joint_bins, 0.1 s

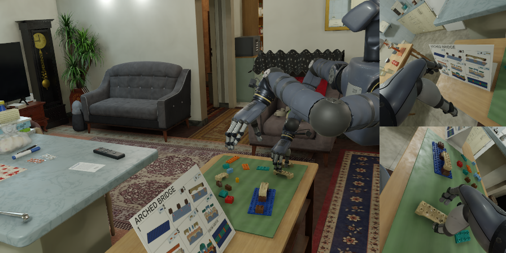R joints 7 92 -68 108 5 12 45, 300 -394 54, 2 3 -100, 67 74 4, 53, tips 15 13 124, 24 80 125, 7 81 125, -10 40 66, -21 39 59. L joints 95 41 -81 118 61 -105 95, 532 162 395, 0 0 -100, -91 -42 0, 96, tips 15 12 123, 21 -106 124, 4 -106 125, -13 -107 122, -28 -104 102. Torso joints 728. Base. Camera 628 1285 792, 7 -96 -29, -100 -5 -6

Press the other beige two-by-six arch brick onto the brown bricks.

127 126 128 126 132 128 122 112 128 128 128 128 128 128 128 128 128 128 128 128 128 128 128 128 128 128 128 128 128 128 255 128 128 128 128 128 128 128 128 128 128 128 128 128 128 128 128 128 128 128
